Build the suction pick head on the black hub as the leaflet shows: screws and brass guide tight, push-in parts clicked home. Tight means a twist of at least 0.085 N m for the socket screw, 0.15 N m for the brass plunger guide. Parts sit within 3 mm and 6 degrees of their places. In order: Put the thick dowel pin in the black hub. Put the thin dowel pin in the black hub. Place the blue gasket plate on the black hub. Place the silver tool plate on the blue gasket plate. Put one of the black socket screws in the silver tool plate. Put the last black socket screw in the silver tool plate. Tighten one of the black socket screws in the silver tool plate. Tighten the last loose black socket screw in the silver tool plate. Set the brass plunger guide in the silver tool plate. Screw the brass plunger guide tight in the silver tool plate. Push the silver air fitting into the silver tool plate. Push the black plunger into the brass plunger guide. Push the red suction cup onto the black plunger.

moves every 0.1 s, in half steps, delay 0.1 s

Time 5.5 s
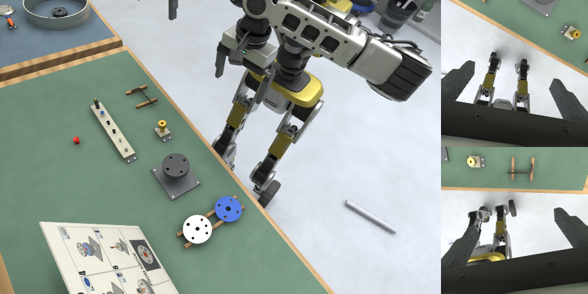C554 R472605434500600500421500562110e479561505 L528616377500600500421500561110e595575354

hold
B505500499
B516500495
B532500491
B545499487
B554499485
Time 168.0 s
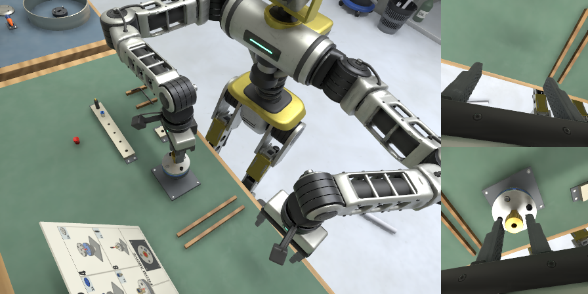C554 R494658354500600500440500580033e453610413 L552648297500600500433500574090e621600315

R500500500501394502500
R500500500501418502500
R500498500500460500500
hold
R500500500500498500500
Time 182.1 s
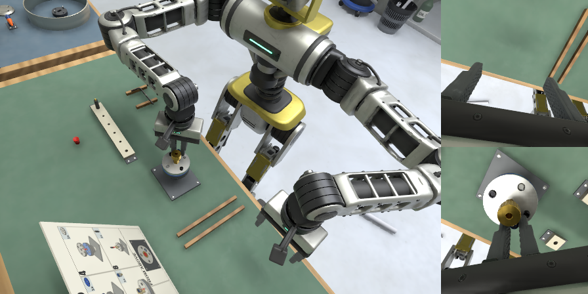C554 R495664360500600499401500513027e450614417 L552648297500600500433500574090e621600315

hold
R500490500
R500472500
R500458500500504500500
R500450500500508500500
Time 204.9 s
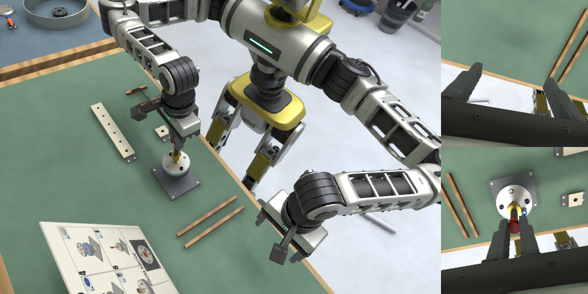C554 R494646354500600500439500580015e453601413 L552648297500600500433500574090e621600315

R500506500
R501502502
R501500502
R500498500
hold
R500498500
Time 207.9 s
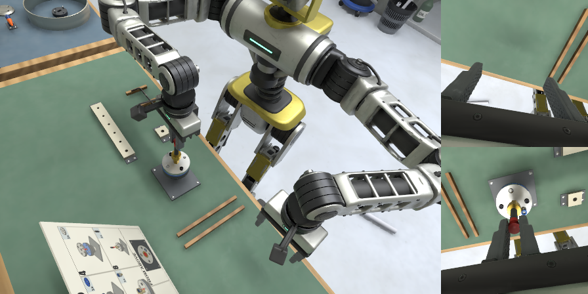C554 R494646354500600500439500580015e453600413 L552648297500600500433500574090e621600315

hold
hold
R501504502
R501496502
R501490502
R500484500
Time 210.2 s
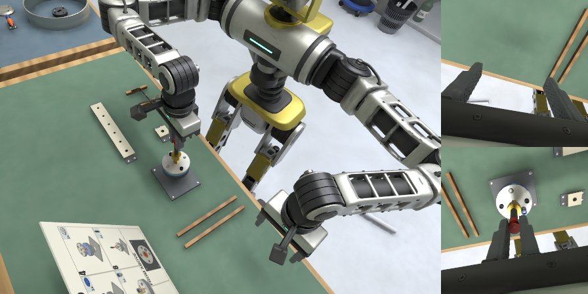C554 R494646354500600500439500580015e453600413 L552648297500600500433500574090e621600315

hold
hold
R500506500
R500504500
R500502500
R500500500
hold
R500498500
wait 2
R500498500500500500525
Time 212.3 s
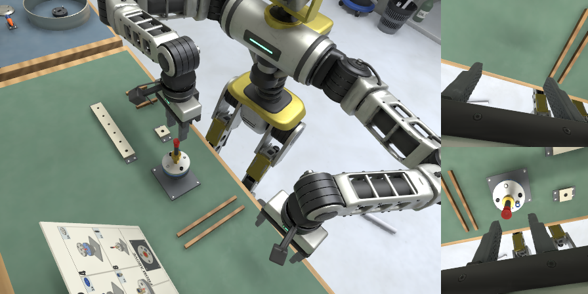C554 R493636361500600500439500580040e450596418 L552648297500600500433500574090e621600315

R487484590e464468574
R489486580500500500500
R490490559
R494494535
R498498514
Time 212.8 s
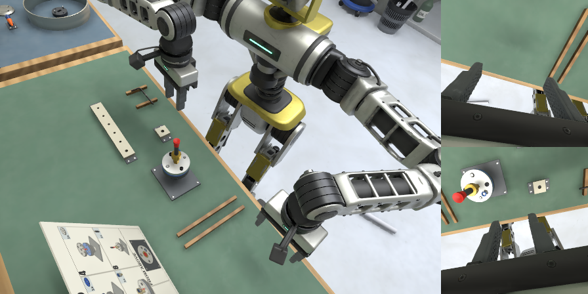C554 R490633379500600499439500580040e444591432 L552648297500600500433500574090e621600315

hold
hold
hold
hold
hold
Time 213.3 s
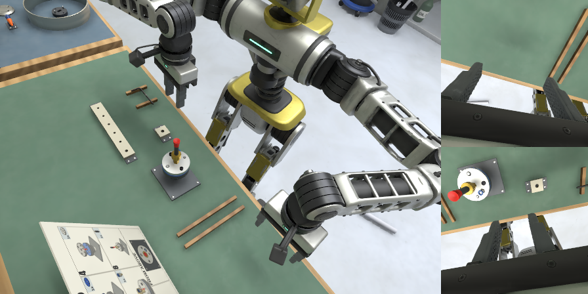C554 R490633379500600500439500580040e444591433 L552648297500600500433500574090e621600315

hold
hold
hold
hold
hold
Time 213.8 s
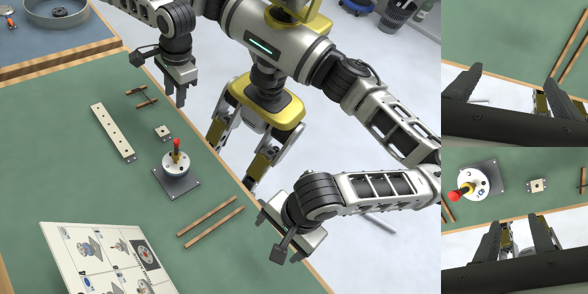C554 R490633379500600500439500580040e444591433 L552648297500600500433500574090e621600315

done
